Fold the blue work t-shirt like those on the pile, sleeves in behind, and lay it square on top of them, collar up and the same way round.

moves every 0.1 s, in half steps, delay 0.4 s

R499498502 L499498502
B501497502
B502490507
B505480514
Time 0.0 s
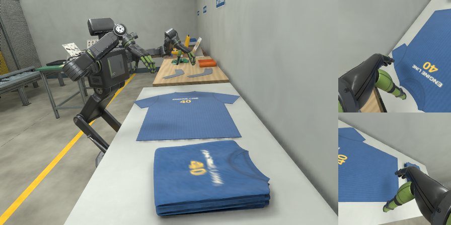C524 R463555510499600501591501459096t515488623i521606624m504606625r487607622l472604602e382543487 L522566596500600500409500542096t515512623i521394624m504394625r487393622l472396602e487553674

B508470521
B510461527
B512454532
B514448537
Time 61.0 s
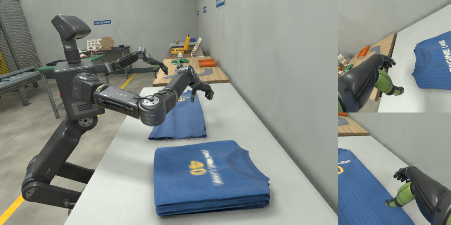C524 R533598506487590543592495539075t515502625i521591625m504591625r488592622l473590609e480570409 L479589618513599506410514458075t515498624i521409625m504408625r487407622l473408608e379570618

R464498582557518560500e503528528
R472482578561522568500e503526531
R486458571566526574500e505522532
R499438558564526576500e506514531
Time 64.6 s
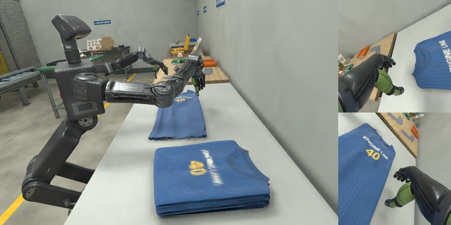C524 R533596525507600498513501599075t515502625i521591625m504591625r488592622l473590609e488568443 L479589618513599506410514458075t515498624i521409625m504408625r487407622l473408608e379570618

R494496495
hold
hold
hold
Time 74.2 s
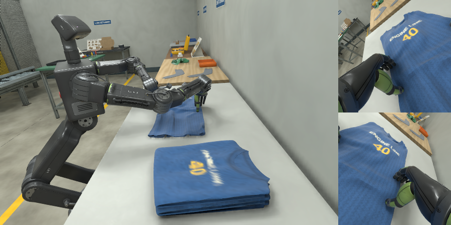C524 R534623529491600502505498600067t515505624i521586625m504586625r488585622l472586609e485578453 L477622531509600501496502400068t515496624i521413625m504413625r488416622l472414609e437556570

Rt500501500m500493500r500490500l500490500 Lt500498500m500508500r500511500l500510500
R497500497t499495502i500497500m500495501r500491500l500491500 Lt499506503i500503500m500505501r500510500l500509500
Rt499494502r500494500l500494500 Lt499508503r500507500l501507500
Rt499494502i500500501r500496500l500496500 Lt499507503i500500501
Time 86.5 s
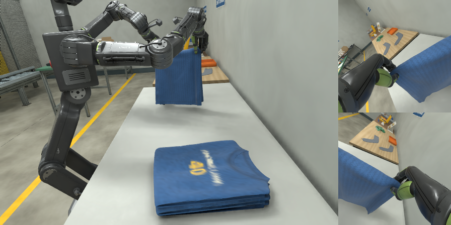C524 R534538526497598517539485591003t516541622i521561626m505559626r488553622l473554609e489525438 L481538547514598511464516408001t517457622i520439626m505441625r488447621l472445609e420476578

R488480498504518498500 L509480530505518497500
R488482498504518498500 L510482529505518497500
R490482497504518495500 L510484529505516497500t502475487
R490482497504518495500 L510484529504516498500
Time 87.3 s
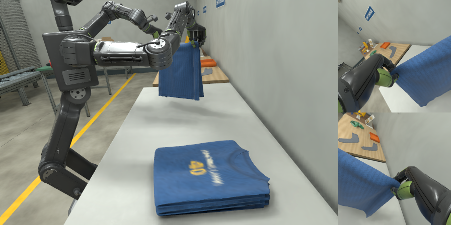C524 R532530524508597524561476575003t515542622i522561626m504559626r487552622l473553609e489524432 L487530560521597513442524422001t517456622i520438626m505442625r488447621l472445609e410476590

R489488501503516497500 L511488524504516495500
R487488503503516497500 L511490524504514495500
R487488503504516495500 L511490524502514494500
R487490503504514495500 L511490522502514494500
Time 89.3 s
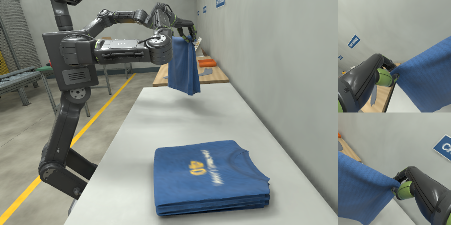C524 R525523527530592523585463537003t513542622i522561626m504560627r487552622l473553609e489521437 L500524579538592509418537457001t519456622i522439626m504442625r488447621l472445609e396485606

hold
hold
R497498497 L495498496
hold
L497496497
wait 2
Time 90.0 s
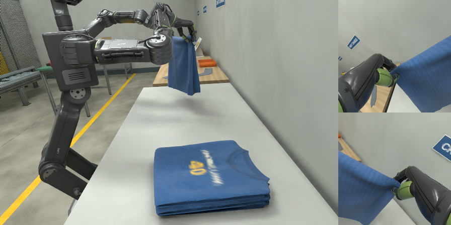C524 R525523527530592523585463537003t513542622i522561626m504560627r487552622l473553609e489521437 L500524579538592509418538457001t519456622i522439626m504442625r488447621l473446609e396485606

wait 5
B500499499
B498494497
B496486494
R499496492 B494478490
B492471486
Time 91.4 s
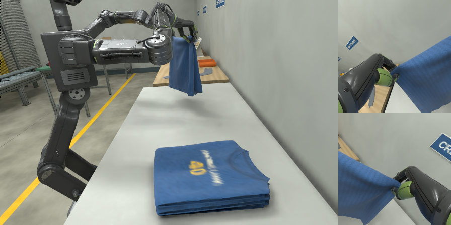C524 R527523518531593522586463535003t513542622i522561626m504560627r487552622l473553609e489521424 L503524570538592507417538459001t519456622i522439626m504442625r488447621l473446609e401485597

B483443473
B482440472
B481438471
B481437470
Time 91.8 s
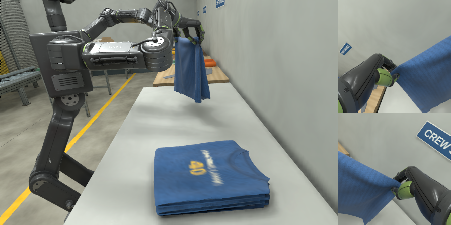C524 R531523488532592521588463529003t513542622i522561626m504560627r487552622l473553609e488521396 L511523541538592505414538464001t519456622i522439626m504442625r488447621l473446609e411485574

B481437470
B481437470
Lt500475487 B481439471
B482441472
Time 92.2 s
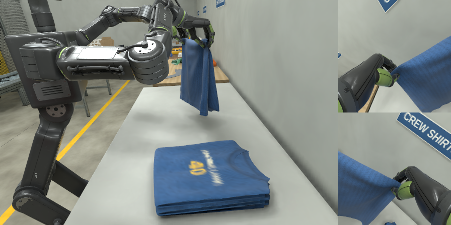C524 R535524447534592518590463522003t513542622i522561626m504560627r487552622l473553609e483521359 L519523502539592502412538472001t519456622i522439626m504442625r488447621l473446609e422485543

B483444473
B484448475
B486454478
B488459481
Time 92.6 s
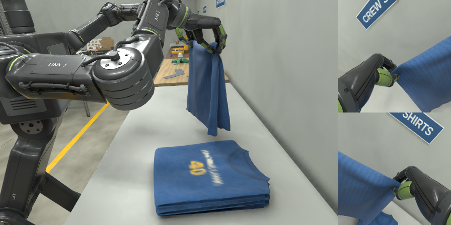C524 R534523404535592515592463513003t512542622i522561626m504560627r487552622l473553609e475521323 L523523461539592499410538480001t519456622i522439626m504442625r488447621l473446609e430485511

B490465484
B492472487
B494480490
B496487493
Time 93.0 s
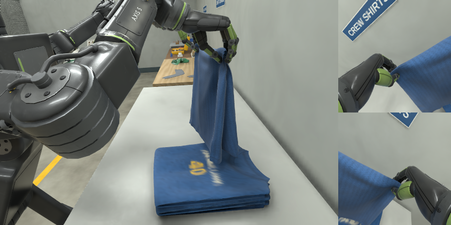C524 R531523370536592512593463507003t512542622i522560626m504560627r487552622l473553609e466521295 L524523427538592496408538487001t519456622i522438626m504442625r488447621l473446609e435485486

hold
hold
hold
hold
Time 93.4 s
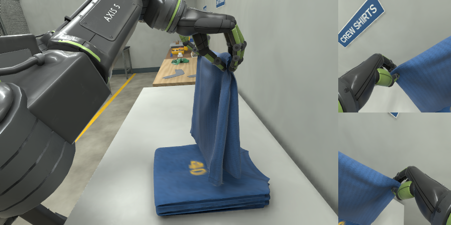C524 R528523353537592511593463503003t512542622i522560626m504560627r487552622l473553609e462521283 L524523410538592495408538490001t519456622i522438626m504442625r488447621l473446609e436485474

hold
hold
hold
L497498500
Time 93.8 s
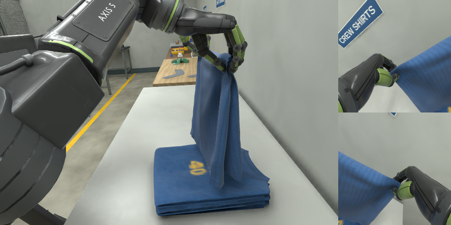C524 R528523353537592510593463503003t512542622i522560626m504560627r487552622l473553609e461521282 L524524411538592494408537490001t519456622i522438626m504442625r488447621l473446609e436485474

hold
hold
hold
hold
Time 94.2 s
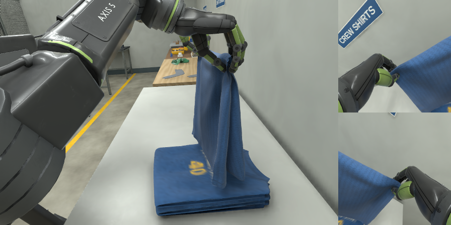C524 R528523352537592511593463503003t512542622i522560626m504560627r487552622l473553609e461521282 L523523410538592494408538490001t519456622i522438626m504442625r488447621l473446609e436485474

hold
hold
hold
hold
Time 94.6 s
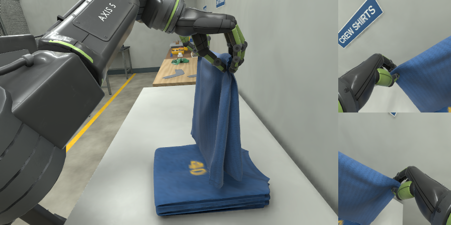C524 R528523353537592511593463503003t512542622i522560626m504560627r487552622l473553609e461521282 L524524410538592494408538490001t519456622i522438626m504442625r488447621l473446609e436485474

hold
R502498501 L502498501
R506498499500500497500 L506498499
R510498500 L510498500500500497500
R513498500500500497500 L513498500501500496500
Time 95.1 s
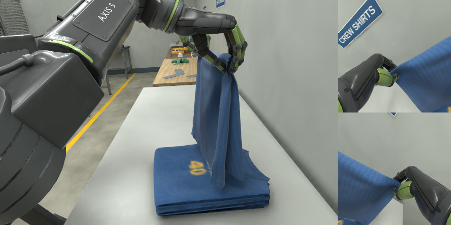C524 R528523353537592511593463503003t512542622i522560626m504560627r487552622l473553609e461521282 L523524410538592494408538490001t519456622i522438626m504442625r488447621l473446609e436485474

R514496501501500496500 L516498500501500496500
R517498501501500496500 L517498501501500496500
R522498502501500496500 L520496501499498494500
R523498501499500494500 L524496502499498494500
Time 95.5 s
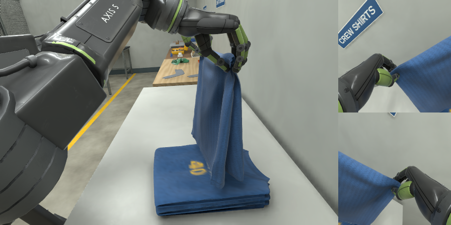C524 R530524353538592510592462503003t512542622i522560626m504560627r487552622l473553609e462522283 L526524410540592494408539490001t519456622i522438626m504442625r488447621l473446609e437486473

R526498500501502493500 L526498500499500494500
R528498500501502493500 L527498502501500493500
R530498501501500493500 L529498503501500493500
R530498501501500493500 L530498501501500493500e514504483
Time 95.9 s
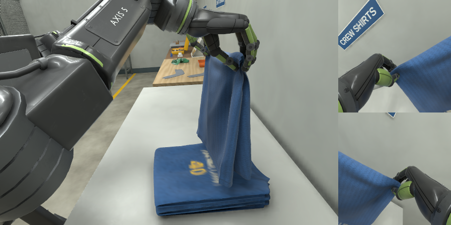C524 R536523353541591511591459503003t512542622i522560626m504560627r487552622l473553609e462522284 L531524410543590495410542490001t519456622i522438626m504442625r488447621l473446609e440487471

R532498503501500493500 L532498503501498493500
R533496501502500491500 L532496503501498493500
R534496502502500491500 L534498502501500493500
R534498502501502493500 L536498504502500491500
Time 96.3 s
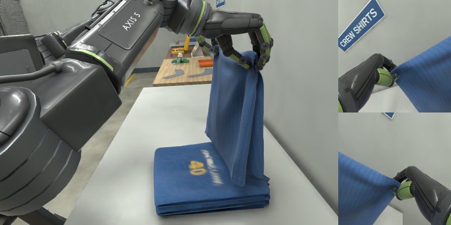C524 R543524354545589511589454503003t512542622i522560626m504560627r487552622l473553609e463523287 L539524411547588495412546490001t519456622i522438626m504442625r488447621l473446609e442489469

R534498502501502493500e508496519 L536498504502498491500
R534498502500500490500 L536496504501498493500m500509496
R537496502500500490500 L536498501499500492500
R537500502501500493500 L537498502500500490500
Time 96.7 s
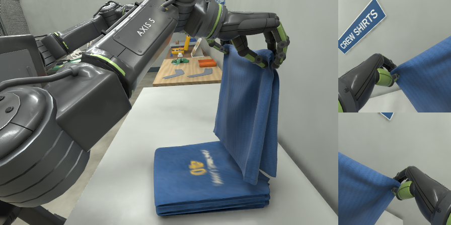C524 R551524354550586511587450502003t512542622i522560626m504561627r487552622l473553609e465524290 L547524411551586496414551490000t519456622i522438626m504442625r488447621l473446609e445491466

R539500503501500493500 L539500503501500493500i498522491e517510473
R540500502502502491500 L539500503501498493500
R539502503502502491500 L539500503501498493500
R537504502501500493500 L536504504501500493500
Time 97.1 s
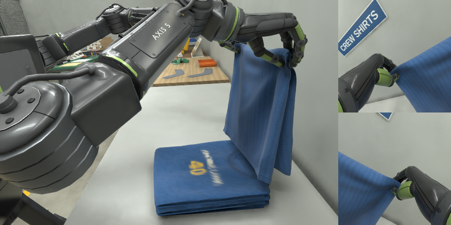C524 R560524355554583511584445502003t512543622i522561626m504561627r487552622l473553609e466524294 L556524412556583497417555489000t519456622i522438626m504442625r488447621l473446609e449494462

R532504503501500493500 L533504504501500493500
R527502502501502493500 L527506502501500493500
R522504502501502493500 L522504502501500493500
R516506500499500494500 L516506503501498493500
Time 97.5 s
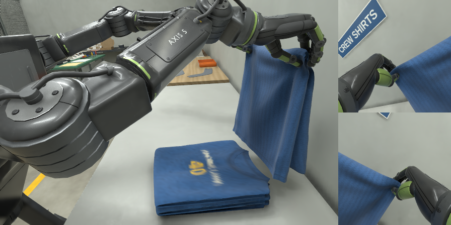C524 R570525356559580512581441501003t512543622i522561626m504561627r487552622l473553609e467524299 L565525413560580498420559489000t519456622i520438626m503443625r488447621l473446609e453497456

R511512499 L512510502
R508516499500500497500 L508516499500500497500
R506520502 L506518499
R504520501501500498500 L504522501500500497500
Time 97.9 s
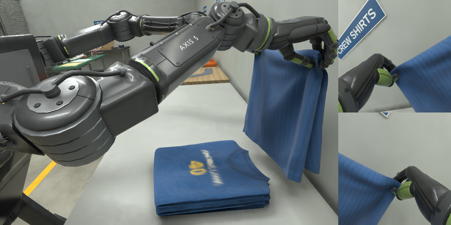C524 R576527356562578512578438501003t512543622i522561626m504561627r487552622l473553609e468525304 L571526413563578498423563489000t519456622i520438626m503443625r488447621l473446609e455501452

R503520500 L502520501
R501516498500500497500m500486493 L500516500
R498512499 L500512500
R497510500 L497510500e503504490
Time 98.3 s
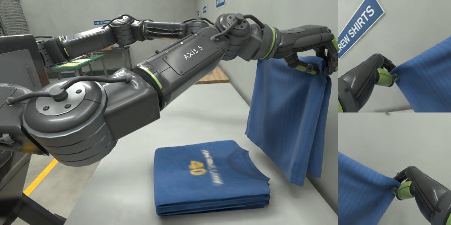C524 R578531356563577512577437501003t512543622i522561626m504561627r487552622l473553609e468527305 L574531413564577498424564489000t519456622i520438626m503443625r488447621l473446609e457504451

hold
hold
R496496499
hold
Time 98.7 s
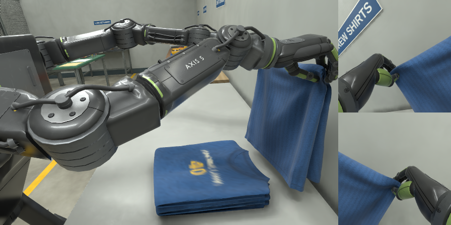C524 R579535356563576512577436501003t512543622i522561626m503561627r487552622l473553609e468529306 L575535413564576498424564489000t519456622i520438626m503443625r488447621l473446609e457506450

hold
hold
hold
hold
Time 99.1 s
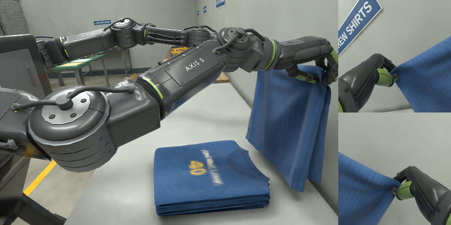C524 R579535356564576512577436501003t512543622i522561626m503561627r487552622l473553609e468529306 L574535413565576498424564489000t519456622i520438626m503443625r488447621l473446609e457506450

hold
R492502501 L492504501
R486510501501502498500e498506496 L487510503
R484514500 L485514503
R482512500 L482512500
R479510501 L480512499
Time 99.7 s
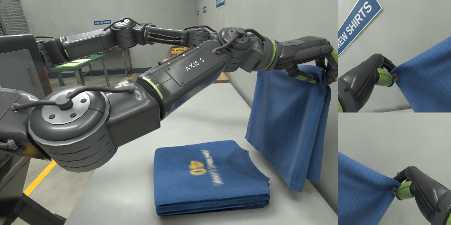C524 R579535356564576512577436501003t512543622i522561626m503561627r487552622l473553609e468529305 L574535413565576498424564489000t519456622i520438626m503443625r488447621l473446609e457506450

R477508499 L477510502500498500500
R474506500 L474508500
R472506500 L473506498
R471504497 L470504499
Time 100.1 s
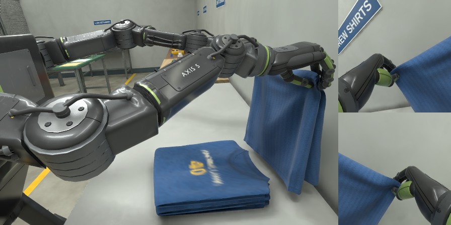C524 R576538357564576511577436500003t512543622i522561626m503561627r487552622l473553609e467532302 L572538414565576498424564489000t519456622i520438626m503443625r488447621l473446609e456507454

R468502497 L466502498
R464504496 L466502498
R464504496 L464504496e494498513
R466506498 L464506496e494500513
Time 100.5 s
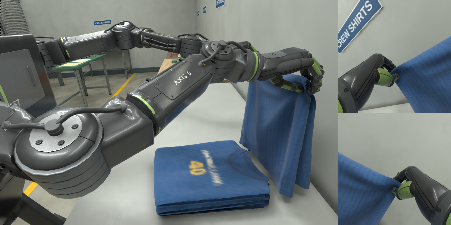C524 R571540357564576511576436500003t512543622i522561626m503561627r487552622l473553609e465535298 L567540414565576499424564488000t519456622i520438626m503443625r488447621l473446609e454508458

R466508498 L466508498e494504513
R466510498 L466512498e495506512
R466516498 L466514498e494508513
R466518498 L466518498e494510513
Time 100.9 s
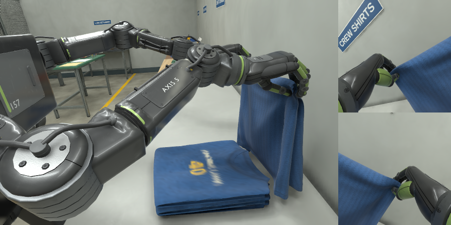C524 R564542356564576511576436500003t512543622i522561626m503561627r487552622l473553609e463538293 L559542413565576499424564488000t519456622i520438626m503443625r488447621l473446609e452508463

R467520496 L467520496e495508509
R466520498e490514484 L466522498
R464522496e488512483 L464522496
R466522498 L464522496
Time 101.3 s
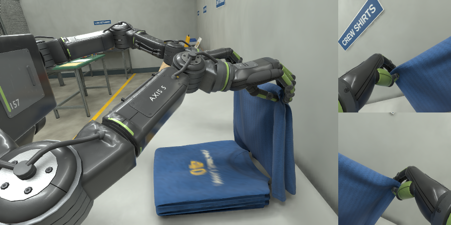C524 R557545356564576511576435500003t512543622i522561626m503561627r487552622l473553609e461541289 L552545413565576499424564488000t519456622i520438626m503443625r488447621l473446609e450509467

R466524498 L466524498
R466526498 L467526496
R466526498 L466524498
R466526498 L466526498
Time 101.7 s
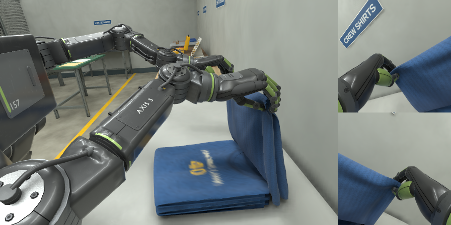C524 R550550355564576511576435500003t512543622i522561626m503561627r487552622l473553609e458545285 L545550412565576499424564488000t519456622i520438626m503443625r488447621l473446609e448511470

R466526498 L466528498
R467528499502500501500 L467528496
R468530497 L466528498e499512502
R467530496e486514489 L466528498
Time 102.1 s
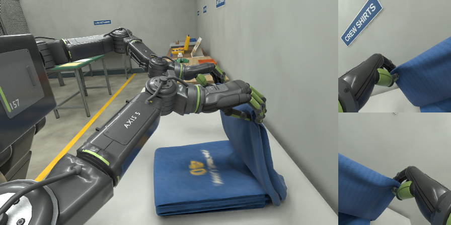C524 R543556354564576511576436500003t512543622i522561626m503561627r487552622l473553609e454549282 L538556412565576499424564488000t519456622i520438626m503443625r488447621l473446609e447515472

R466528498 L468528497
R467526499 L468528497
R467530499 L466530498
R467528496 L466528498
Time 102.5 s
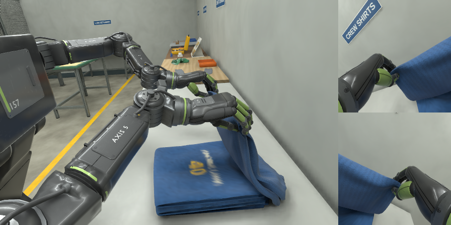C524 R536563354564576512577436499003t512543622i522561626m503561627r487552622l473553609e451553280 L531563411565576499424564488000t519456622i520438626m503443625r488447621l473446609e446518474

R466528498 L467528496
R467528499 L467528496
R468530497 L467528499e498518499
R468530497 L467530499e498518499
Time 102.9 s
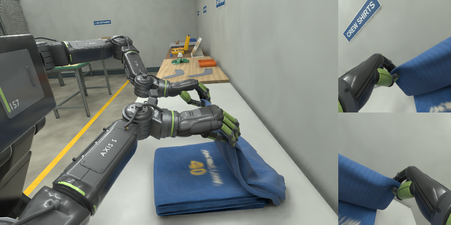C524 R529569354564576512577436499003t512543622i522561626m503561627r487552622l473553609e447557277 L524570410565576499424564488000t519456622i520438626m503443625r488447621l473446609e445522475

R468528497 L468528497e498518499
R468528497 L468528497e498518499
R467526499 L468526497e497518500
R468526497 L468528497e497520500
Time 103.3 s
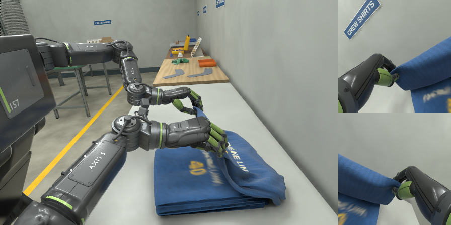C524 R522576353564576512577436499003t512543622i522561626m503561627r487552622l473553609e443561276 L518576410565576499424564488000t519456622i520438626m503443625r488447621l473446609e444526475

R470526499e487508494 L468526497e498520499
R470526499 L468526497e497522497
R471524497 L471524497e498516499
R470524499 L471524497
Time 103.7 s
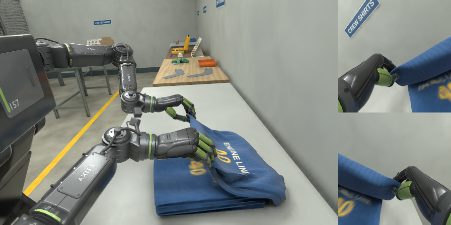C524 R515583353564576512577436499003t512543622i522561626m503561627r487552622l473553609e439564274 L511583409565576499424564488000t519456622i520438626m503443625r488447621l473446609e444530475

R470522499 L471522497
R470522499 L470522499
R473522498 L471522497
R473522498 L473520498
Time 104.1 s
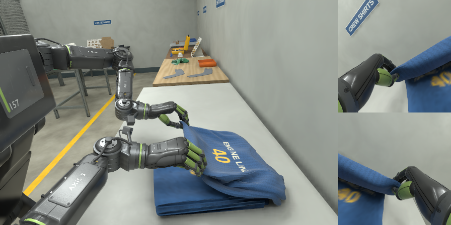C524 R509589352564576511577436499003t512543622i522561626m503561627r487552622l473553609e435567273 L505589409565576499424564488000t519456622i520438626m503443625r488447621l473446609e443535475

R473520498 L473520498
R473518498 L473518498
R476516498 L474516497e499512494
R476514498 L476516498e502508494
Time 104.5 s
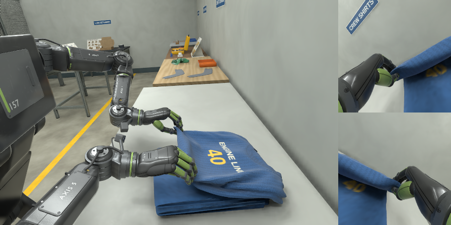C524 R504594352564576512577436499003t512543622i522561626m503561627r487552622l473553609e431569272 L499594408565576499424564488000t519456622i520438626m503442625r488447621l473446609e442539474

R476514498 L476514498
R476514498e493502496 L476512498
R477510499 L476510498
R480508499 L478510498
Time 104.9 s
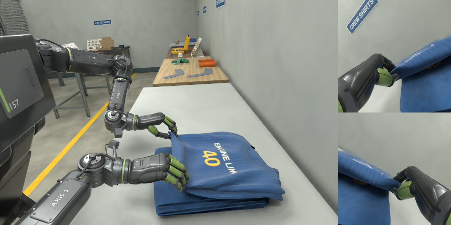C524 R498598351564576512577436499003t512543622i522561626m503561627r487552622l473553609e428571271 L494598408565576499424564488000t519456622i520438626m503442625r488447621l473446609e442542473

R480510499 L480508499e489520504
R480508499 L480508499e484522507
R483506499 L483506499e485520506
R490502500 L490502500
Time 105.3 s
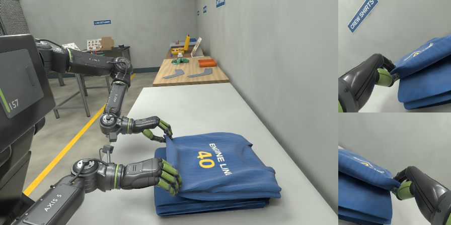C524 R494601351564576512577436499003t512543622i522561626m503561627r487552622l473553609e426572271 L489601408565576499424564488000t519456622i520438626m503442625r488447621l473446609e441545473

hold
R497498500
hold
hold
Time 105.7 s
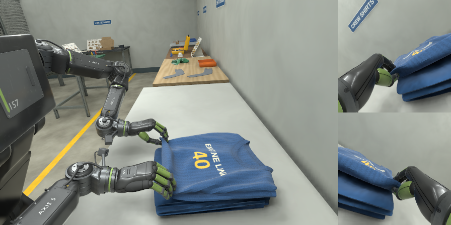C524 R490603351564576512577436499003t512543622i522561626m503561627r487552622l473553609e424573270 L486603407564576499424564488000t519456622i520438626m503442625r488447621l473446609e438549474

hold
R496498499
L496498499
R493498499 L496500499500502500500
R491500498500502500500 L496500499
R490500497 L496500499
R488500498 L496500499500502500500
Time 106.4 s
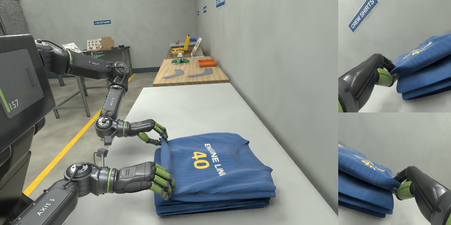C524 R490603351564576512577436499003t512543622i522561626m503561627r487552622l473553609e424573270 L486603407565576499424564488000t519456622i520438626m503442625r488447621l473446609e438549474

R488500498500502500500 L496500499
R488500498 L494500501501502498500
R488500498 L493502499
R490500497500502500500 L496502499500502500500
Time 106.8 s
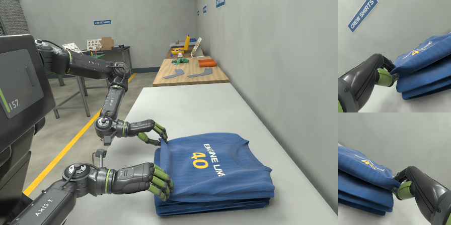C524 R488604350564576511577436499003t512543622i522561626m503561627r487552622l473553609e423573270 L485604407564576498424564489000t519456622i520438626m503442625r488447621l473446609e438549474

R491500498 L496500499
R491500498
R491500498500502500500 L496500499
R493500499
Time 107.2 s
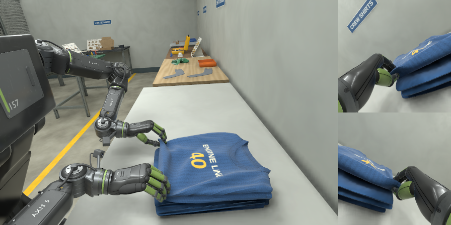C524 R486604350564576510577436498003t512543622i522561626m503561627r487552622l473553609e422574270 L484604407565576497424564490000t519456622i519438626m503442625r488447621l473446609e437549474

hold
hold
hold
hold
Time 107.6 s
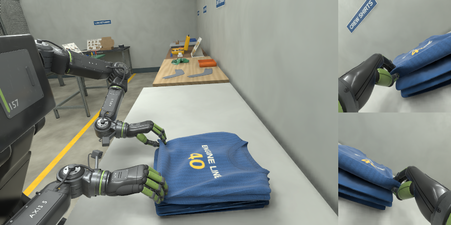C524 R485605350564577509577436497003t512543622i522561626m503561627r487552622l473553609e421575270 L484605407565576497424564491000t519456622i519438626m503442625r488447621l473446609e437550474

Rt507525488i498479492 L497498500500502500500t500477488i500521492
Rt505515494i499484494m501490495r500501500l500502500 Lt499486495i501516495m501506498r500499500l500498500
Rt504499501i500494498m501496498r500506500l500505500 L496496499t497502501i502507498m501500500r500495500l500494500
R498496499t503492502i500498499m501499498r500508500 L496496499t496510502i501503499m500498500r500493500
Rt503489502i499501499m501502498r500509500l500506500 Lt496512502i500500499m500496500r500492500l500493500
R498496499t502491501i499502499l500506500 L496498499t497510501i500499499l500495500
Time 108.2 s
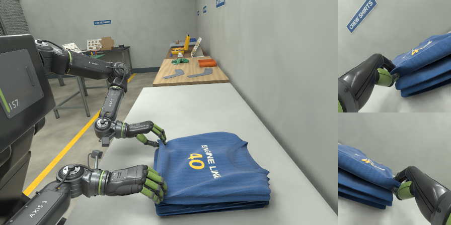C524 R485605350564577509577436497003t512543622i521561627m503561627r487552622l473553609e421575270 L484605407564576496424564491000t518456622i519438626m503442625r488447621l473446609e437549475

Rt501492500i499505499m500505499r500505500l500507500 L496496499t498510500i500496499m500495500r500495500l500494500
R497496500t500497500i500504500m500503500l500506500 L496496499t500504500i500497500
Rt500497500i500505500m500505500r500505500l500507500 L496496502t501503500i500495501m500495500r500495500l500494500
R497496500 L494496501l500496500
